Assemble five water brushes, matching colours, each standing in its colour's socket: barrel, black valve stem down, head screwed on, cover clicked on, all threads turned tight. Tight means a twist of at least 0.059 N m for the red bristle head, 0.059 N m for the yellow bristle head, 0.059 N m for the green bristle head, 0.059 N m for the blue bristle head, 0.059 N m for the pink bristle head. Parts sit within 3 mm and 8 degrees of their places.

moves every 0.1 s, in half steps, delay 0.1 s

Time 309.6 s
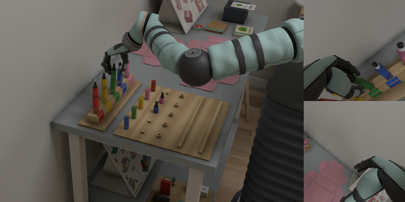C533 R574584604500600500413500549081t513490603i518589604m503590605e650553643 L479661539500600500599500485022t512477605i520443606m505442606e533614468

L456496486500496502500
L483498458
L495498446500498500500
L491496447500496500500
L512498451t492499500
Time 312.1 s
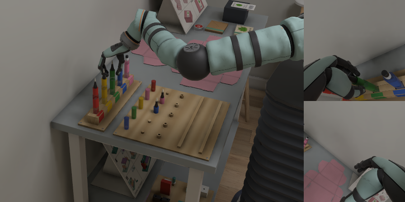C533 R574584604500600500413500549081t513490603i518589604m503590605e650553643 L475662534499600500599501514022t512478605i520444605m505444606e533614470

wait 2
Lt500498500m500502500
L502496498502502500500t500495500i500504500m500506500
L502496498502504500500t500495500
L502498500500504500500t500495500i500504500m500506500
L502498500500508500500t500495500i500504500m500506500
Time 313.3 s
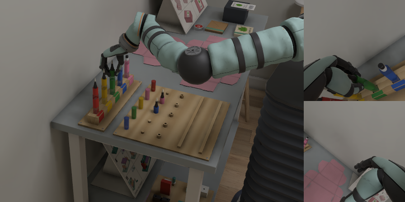C533 R574584604500600500413500549081t513490603i518589604m503590605e650553643 L475662534500600500598500480009t513471604i520448605m505451605e534614463

L502496498502572500500
L502494500502574500500t500480492i498512496
L500494500500572500500t498480492m501507497
L500494500500568500500t496483493i499511496m501504498
L502494502502544500500t495481492i499513495
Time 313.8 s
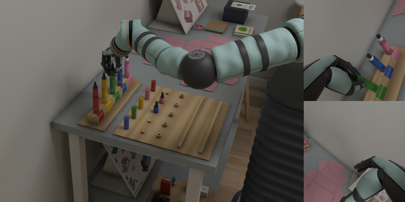C533 R574584604500600500413500549081t513490603i518589604m503590605e650553643 L475662534500600500565500424006t516470604i520447606m505456603e534613457

Lt496483493i499513495m500501499
Lt496482492i498514495
Lt497481492m500501499
Lt498485494i498510496
L502496502t499495499i499504499m500501500
L502498502t500501500i500499500m500499500
Lt500501500i500499500
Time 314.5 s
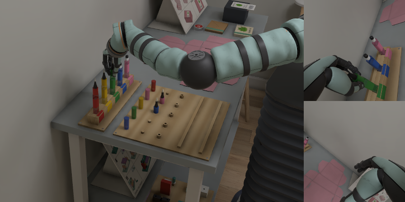C533 R574584604500600500413500549081t513490603i518589604m503590605e650553643 L475662534500600501559501420008t515471604i521446605m505456603e534613458

L504496499t500501500i500498500m500497500
Lt500502500i500498500
L502490502t499506500i500495500m500491501
L502466502t498512500i499491500m501482502
L506440499t498510500i499494500m501484502
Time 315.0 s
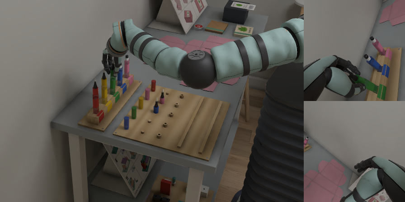C533 R574584604500600500413500549081t513490603i518589604m503590605e650553643 L475659534500600501559501420023t515478604i521440606m505446604e534612457

L525430491498504500500t498506500i499498500m501491501
L547436482498506500500m500498500
L576472472500510500500
L599514464500512500500
L606540460500514500500
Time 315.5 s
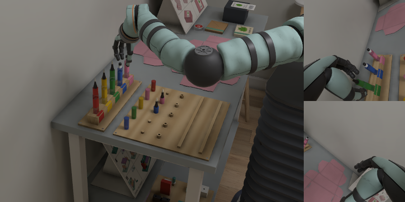C533 R574584604500600500413500549081t513490603i518589604m503590605e650553643 L487649530499600500555501416034t513484604i520438606m505437605e535605448

L603556463500516498500
L592570469500516498500
L574580475500514498500
L548574484
L523556493500504498500
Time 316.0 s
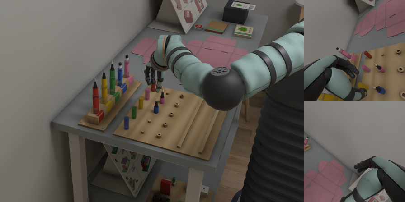C533 R574584604500600500413500549081t513490603i518589604m503590605e650553643 L511669521499600500544501410034t513484604i520438606m505437605e545612432

L510530498
hold
hold
hold
L502514500t500495500i500506500m500504500
L500532500
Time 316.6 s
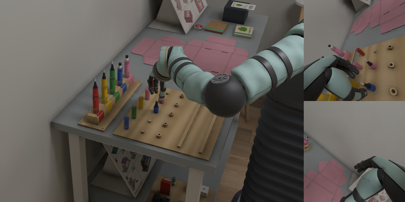C533 R574584604500600500413500549081t513490603i518589604m503590605e650553643 L512673521500600500543500410034t513484604i520438606m505438605e546615432

L500538500t500495500i500506500m500504500
L502538498t500496500i500506500m500504500
L502534498t500496500i500506500m500504500
L502528500t500496500i500506499m500504500
L502514500t500496500i500506499m500504500
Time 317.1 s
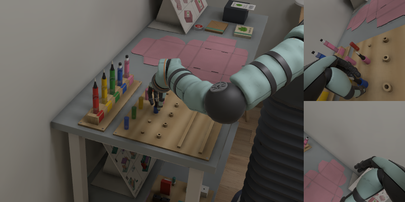C533 R574584604500600500413500549081t513490603i518589604m503590605e650553643 L512684521500600500543500410018t513477604i520448606m505444605e548621434

L502502500t500496500i500505500m500504500
Lt500501500i500499500m500504500
L502498500498500500500m500504500
Lm500504501
Lt500498500i499501500m500499500
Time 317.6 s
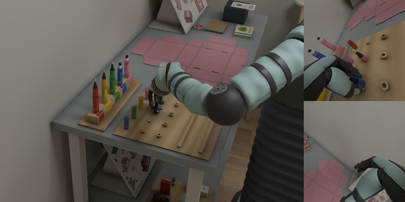C533 R574584604500600500413500549081t513490603i518589604m503590605e650553643 L512685521500600500543500410014t513476605i520450605m505450605e548621434

Lt500494499i499503500m500501499
Lt500495499
Lt500495499i500503499m500502499
L502492500i500504499
L502472500
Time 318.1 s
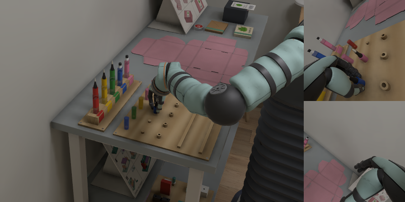C533 R574584604500600500413500549081t513490603i518589604m503590605e650553643 L512685521500600499543499410011t513474604i520450606m505450605e547621434

L500450502500496500500t501495499m500502499
L494436511500482500500
L487430525500466500500i499503499
L479432537500448500500t501494499
L473436546500434502500
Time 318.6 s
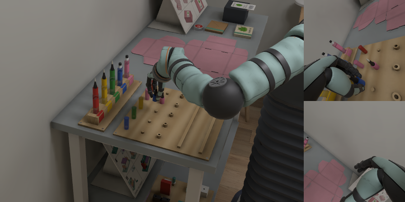C533 R574584604500600500413500549081t513490603i518589604m503590605e650553643 L510671524500600499559499419011t513474605i520451606m505450605e544617437

L470440551500428502500t501494498
L468444551500428500500t501493498i499504498m500503499
L459452547500432500500
L452460544500436500500
L443466542498438502500
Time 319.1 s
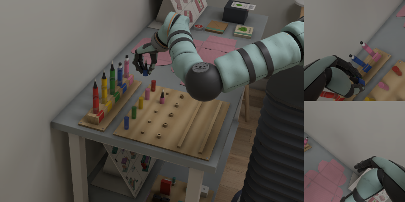C533 R574584604500600500413500549081t513490603i518589604m503590605e650553643 L499657538501600500596499472011t513474604i520451605m505450605e535617460

L439474539498442502500
L443486532500456500500
L450496526500470500500e495484568
L459504519500484502500
L468510513500494502500
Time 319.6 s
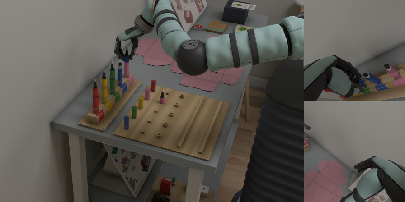C533 R574584605500600500413500549081t513490603i518589604m503590605e650553643 L483653547501600499599499513011t513474604i520451605m505451605e533614480

L482506504
hold
L502498498
hold
hold
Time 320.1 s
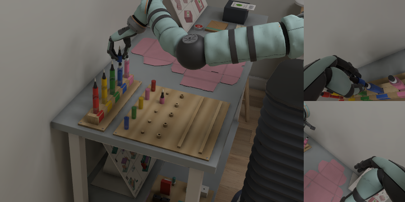C533 R574584604500600500413500549081t513490603i518589604m503590605e650553643 L480654548500600499599500514011t513474604i520451605m505451605e533614482

hold
L502500500
L504504501
L504510499
L504514497
L502514500
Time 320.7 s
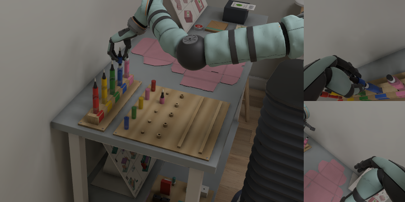C533 R574584604500600500413500549081t513490603i518589604m503590605e650553643 L480657548500600499599500514011t513474604i520451605m505451605e533615482

L502514500
Lm500502500
L502500498
hold
hold
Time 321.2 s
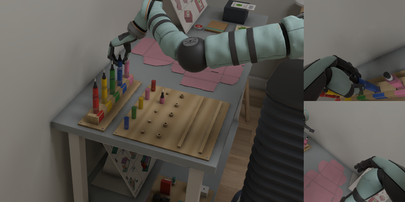C533 R574584604500600500413500549081t513490603i518589604m503590605e650553643 L480659548500600499599500514011t513474604i520451605m505450605e534616482

L502498500500532500500t502492498i499505499m500503499
L504500497502566500500t502488496i499507498m500504498
L503500495502584500500
L501498496500586500500t501487496i498508497m499504498
L501498496502556502500
